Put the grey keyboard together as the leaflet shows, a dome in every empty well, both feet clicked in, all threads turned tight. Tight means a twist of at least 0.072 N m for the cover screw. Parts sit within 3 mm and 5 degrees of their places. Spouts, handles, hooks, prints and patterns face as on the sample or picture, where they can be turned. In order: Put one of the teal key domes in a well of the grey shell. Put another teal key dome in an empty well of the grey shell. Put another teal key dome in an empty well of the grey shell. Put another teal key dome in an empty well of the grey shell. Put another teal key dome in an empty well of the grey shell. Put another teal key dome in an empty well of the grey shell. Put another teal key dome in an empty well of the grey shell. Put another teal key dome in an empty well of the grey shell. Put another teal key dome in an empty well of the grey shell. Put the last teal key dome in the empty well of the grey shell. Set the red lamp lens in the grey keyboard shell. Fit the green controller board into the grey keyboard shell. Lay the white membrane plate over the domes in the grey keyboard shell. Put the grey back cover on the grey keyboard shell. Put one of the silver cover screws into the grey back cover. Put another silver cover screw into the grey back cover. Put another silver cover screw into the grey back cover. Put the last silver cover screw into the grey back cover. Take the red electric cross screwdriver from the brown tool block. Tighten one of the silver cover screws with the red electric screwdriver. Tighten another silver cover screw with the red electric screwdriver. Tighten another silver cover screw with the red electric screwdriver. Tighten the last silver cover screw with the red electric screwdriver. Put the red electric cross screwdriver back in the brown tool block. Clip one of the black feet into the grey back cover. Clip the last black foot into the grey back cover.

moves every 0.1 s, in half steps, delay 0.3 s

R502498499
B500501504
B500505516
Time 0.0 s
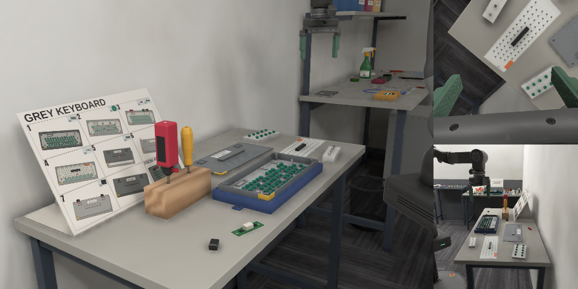C516 R589531606500600500403500475110e645461533

B500510532
B500515547
B500518559
B500520567
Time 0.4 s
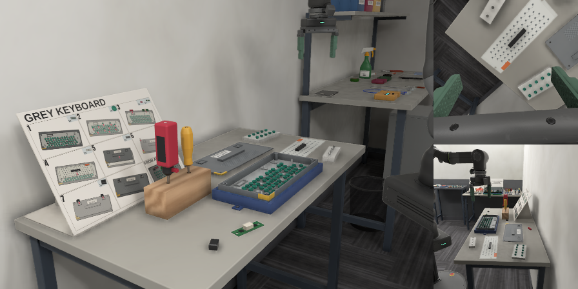C516 R585531603500600500404500472110e644461533

B499521571
B499522571
B500521567
B500518559
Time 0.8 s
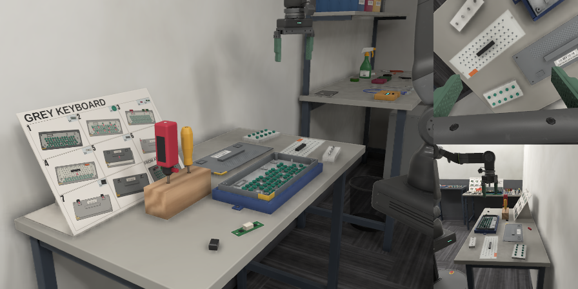C516 R560531585500600500411500455110e632461526

B500514547
B500510533
B500505518
hold
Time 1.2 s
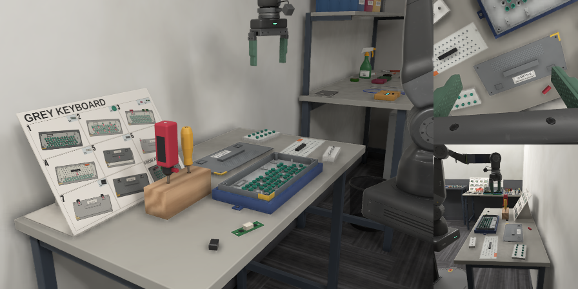C516 R538531561500600500421500439110e620461516

hold
hold
hold
R502498504500500500460
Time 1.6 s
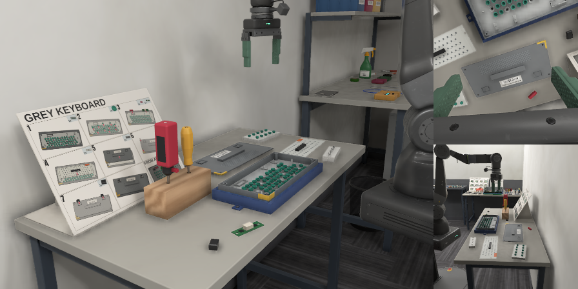C516 R534531554500600500424500435110e616461513

R504494528500504500460
R505492558500508500460
R505494588500512500460
R505496606500516500460
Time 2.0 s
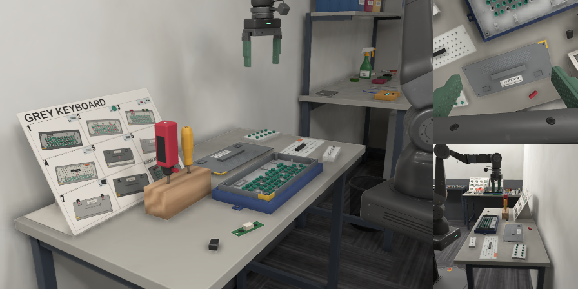C516 R534531555500600500423500436110e616461513

R507496614500518500460
R509498614500518500472
R507500614502518500500
R507502612502518500500
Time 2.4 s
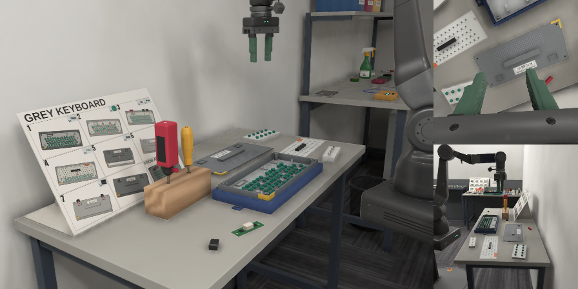C516 R535529574500600500417500444038e611463519

R507512610502520500500
R507524608502522500500
R507544600502522500500
R507562590500520502500
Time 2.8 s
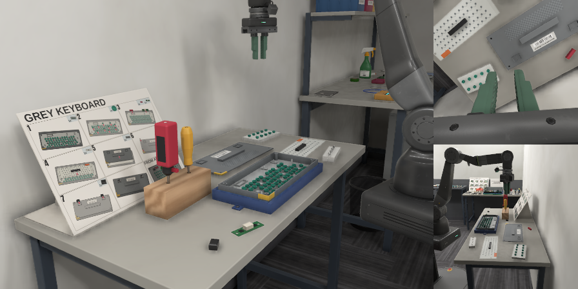C516 R536530599500600500411500455020e602469531

R507578576500520502500
R505588564502520500500
R503598550502520500500
R503604542502520500500
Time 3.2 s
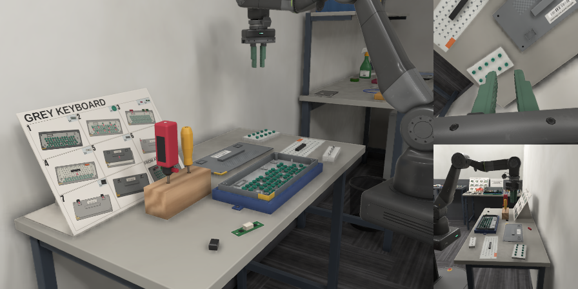C516 R538541620500600499405500470020e595477545

R504608532500520500500
R504610524500520500500
R502610518502520500500
R502610514502518502500
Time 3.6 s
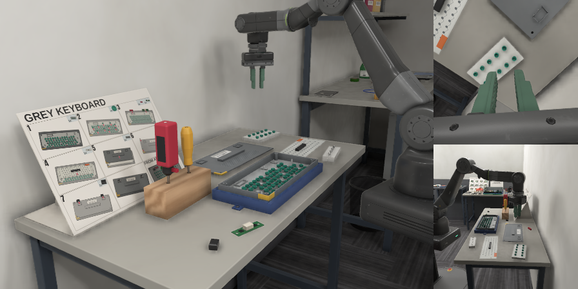C516 R538562631500600500401500484020e590484555

R502610508500516502500
R502606506500516500500
R500588502502512500500
R500562498502508500500
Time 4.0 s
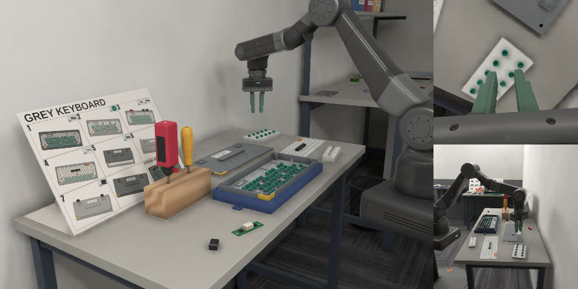C516 R538586635500600500400500498020e586492562

R502530498
R502508498500502500500
hold
R500498498
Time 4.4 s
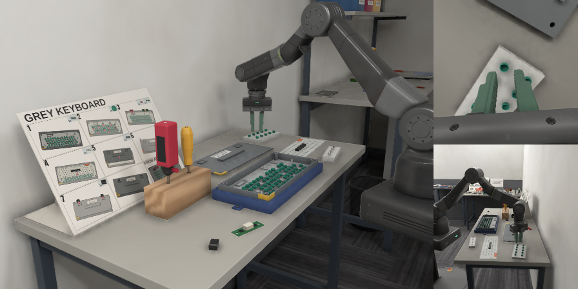C516 R538604635500600500400500507020e581499566

hold
hold
hold
R502496498
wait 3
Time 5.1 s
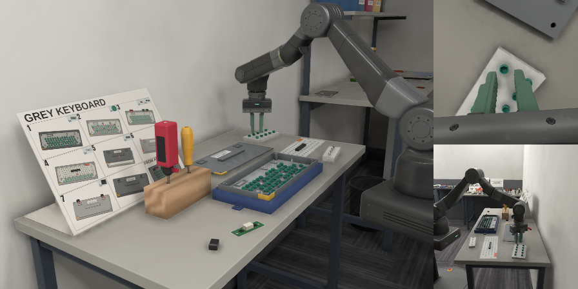C516 R538604635500600500400500507020e581499567

R504506496
R506514494
R504522496
R502524498
R500516498
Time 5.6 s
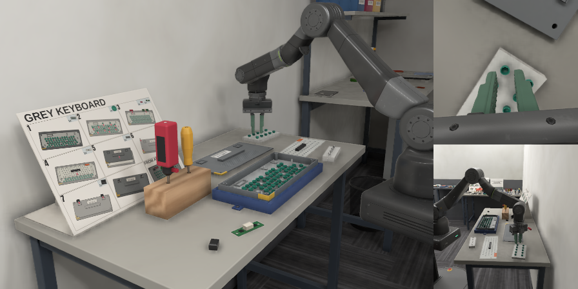C516 R539605635500600500400500507020e581499567

hold
hold
R502498498500500502490
hold
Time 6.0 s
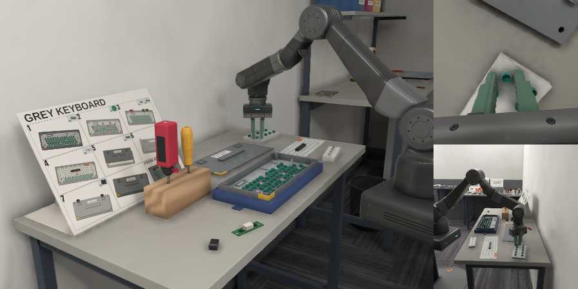C516 R539609634500600500400500507020e580501567

R502500500500500500500
hold
R502498498500500500497
hold
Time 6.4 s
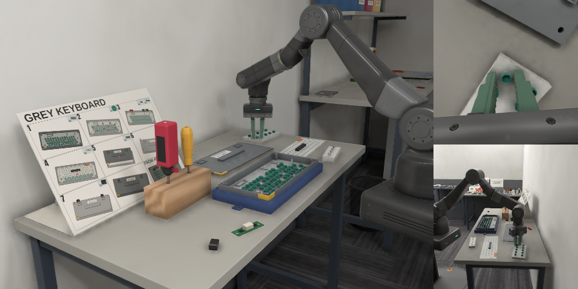C516 R539609634500600500400500507012e580500567

hold
hold
R500492500
R500482496
R500470478
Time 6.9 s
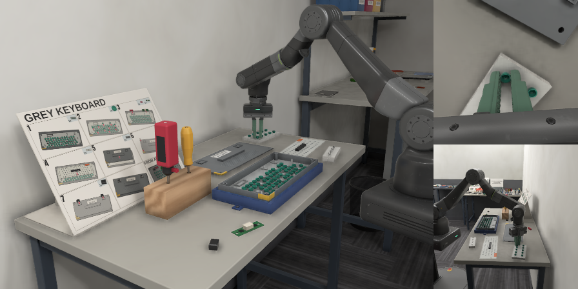C516 R539609634500600500400500507012e580500567

R499462454
R499464426
R497472404
R497480394
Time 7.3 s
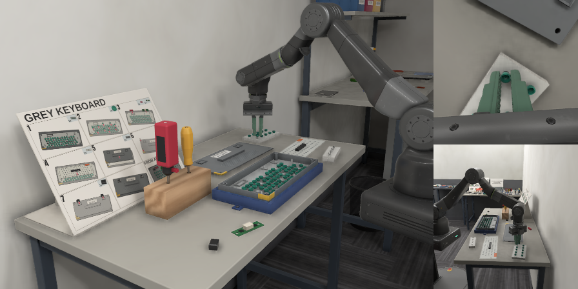C516 R539606633500600500400500507012e581498566

R497486392
R497492394
R497494392
R497494392
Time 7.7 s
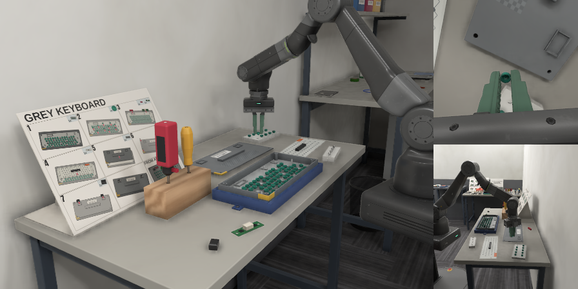C516 R538600614500600500400500507012e584487553

R497496392
R497498394
R497498394
R497498394
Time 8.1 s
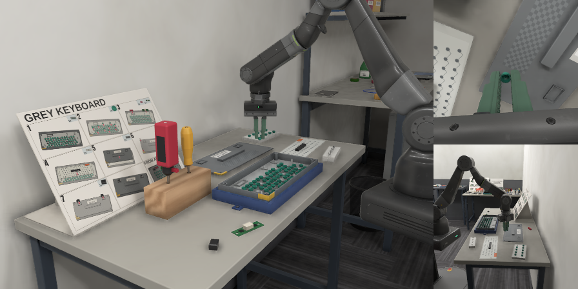C516 R537598591500600500400500507012e586479540

R499500394
R499500394
R497500392
R497502392
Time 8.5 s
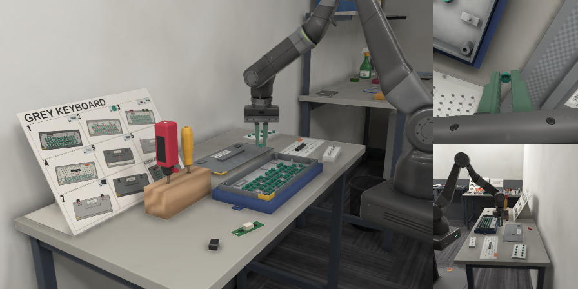C516 R536598569500600500400500507012e588474528

R497502394
R499504396
R499508400
R499512422
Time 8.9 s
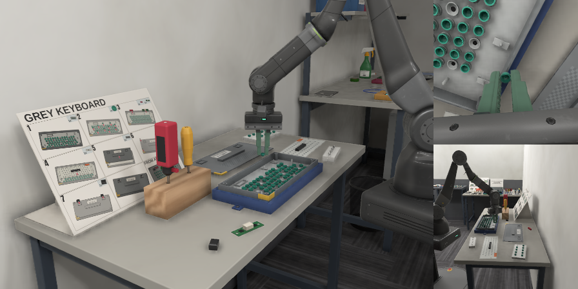C516 R535599546500600501400500507012e590471517

R499514446
R500510474
hold
hold
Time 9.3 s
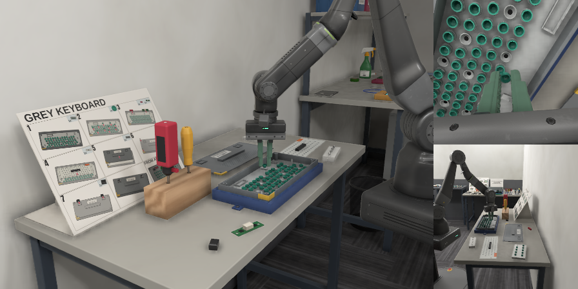C516 R534601525500600501400500507012e590470507

hold
R502498500
hold
hold
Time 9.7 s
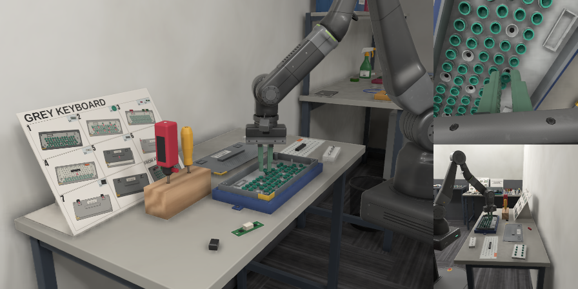C516 R534602522500600500400500507012e589471506

hold
R502498502
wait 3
R500504502
R498508504
R500514504
R502514504500500500508
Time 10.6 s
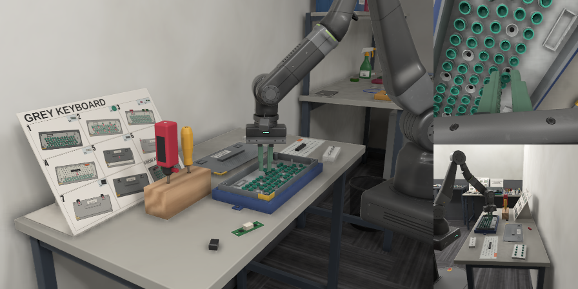C516 R534602522500600500400500507012e590471506

R502510502
hold
hold
hold
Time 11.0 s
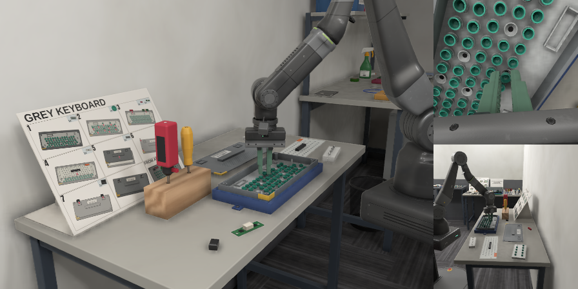C516 R534605523500600500400500507012e587472506

hold
hold
hold
hold
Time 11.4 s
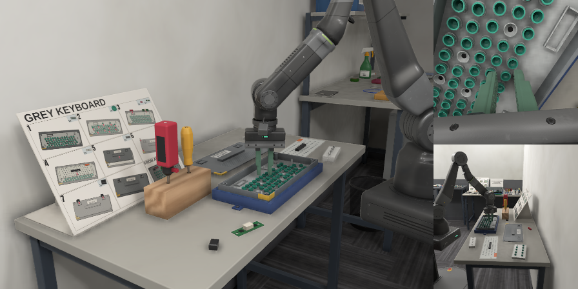C516 R533605523500600500400500507020e587472506

R502492500
R502484504
R504478528
R507478558
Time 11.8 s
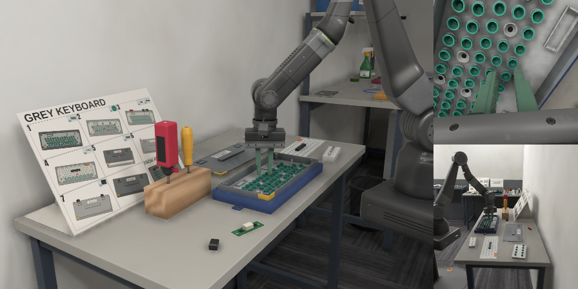C516 R533605523500600500400500507020e587472506

R509484586
R511490602
R511494608
R511494610
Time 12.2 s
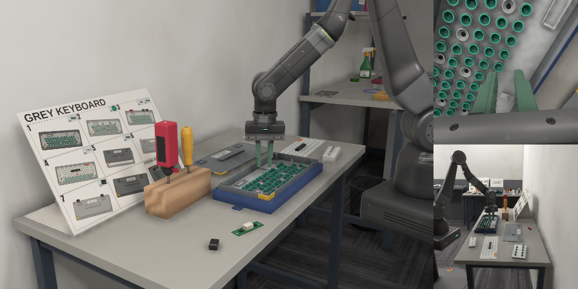C516 R534601531500600500400500507020e589471509

R511496610
R511496610
R511498608
R513498608
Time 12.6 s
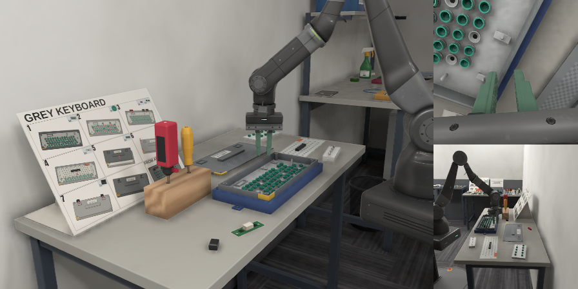C516 R536600554500600499400500507020e589472520

R511498610
R511498610
R511500608
R511500608
